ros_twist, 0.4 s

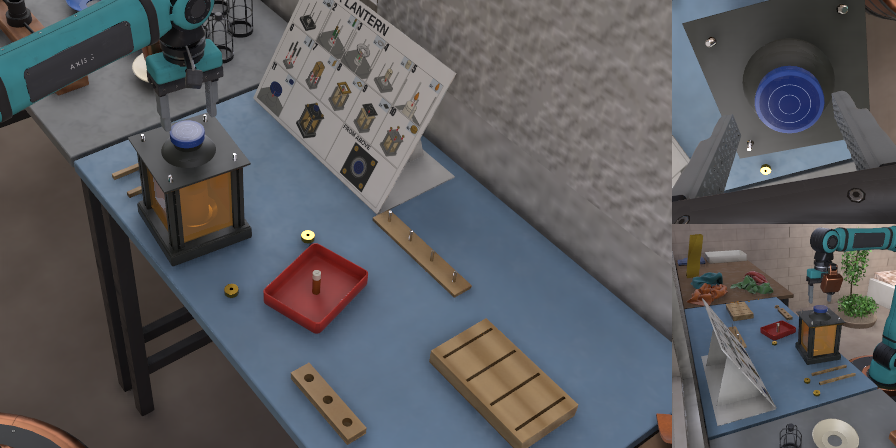R 582 -138 1078, 0 0 -100, -87 49 0, 70. Base. Camera -427 -956 2105, 63 33 -70, 50 -86 4

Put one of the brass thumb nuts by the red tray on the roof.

twist: {linear: {x: 0.082, y: -0.193, z: -0.024}, angular: {x: 0.00, y: 0.00, z: -0.19}}
gripper: {position: 0.070}
cmd_vel: {linear: {x: 0.000, y: 0.000}, angular: {z: 0.000}}
